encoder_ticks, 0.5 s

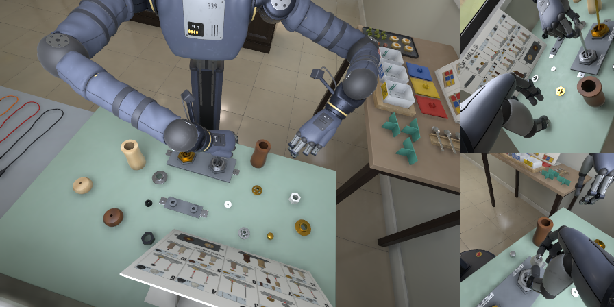R joints 87 15 -102 79 133 -62 -41, 436 63 148, -41 -5 -91, -13 99 0, 9, tips 17 29 106, 18 63 108, 6 45 66, -10 42 59, -21 41 53. L joints 33 70 -27 114 90 -68 -19, 472 298 193, 0 0 -100, -64 77 0, 27, tips 15 -26 124, 24 -68 125, 6 -68 125, -10 -41 66, -21 -39 59. Torso joints 770. Base. Camera 847 41 711, -55 8 -83, 1 100 9
3039,2219,888,2946,3564,1348,1582,9,17,29,106,18,63,108,6,45,66,-10,42,59,-21,41,53,2429,2848,1739,3341,3067,1270,1834,27,15,-26,124,24,-68,125,6,-68,125,-10,-41,66,-21,-39,59,770,0,0,2048

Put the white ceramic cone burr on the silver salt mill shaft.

2971,2197,858,2891,3548,1380,1522,5,17,31,105,19,59,106,6,45,66,-10,42,58,-21,41,53,2429,2847,1739,3340,3067,1270,1833,27,16,-26,124,24,-68,125,6,-68,125,-10,-40,65,-21,-39,59,770,0,0,2048
